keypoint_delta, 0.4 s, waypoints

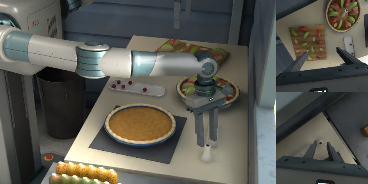R 236 874 1187, 10 99 -14, -82 0 -57, 44. L 202 717 1845, 0 100 0, -43 0 -90, 128. Base. Camera 958, 1 51 86, 100 -1 0

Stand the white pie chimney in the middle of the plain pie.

R504541504 L500500500 B500500500
